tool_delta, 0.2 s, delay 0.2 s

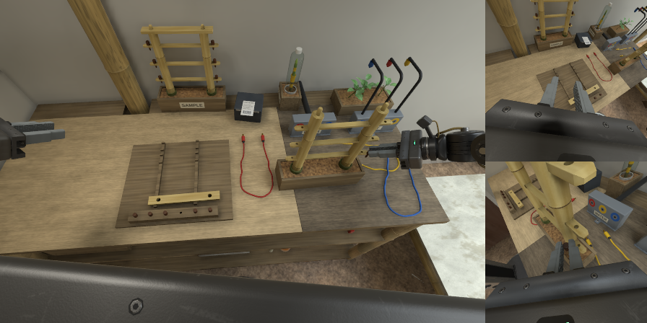R 409 597 423, -74 58 34, 41 0 91, 11. L -422 399 339, 43 62 66, 84 0 -55, 31. Base. Head 5 57. Camera 795, 0 84 54, 100 0 0

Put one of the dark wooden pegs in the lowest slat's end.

R506522512500500500489 L500499501500500500500 B500500500
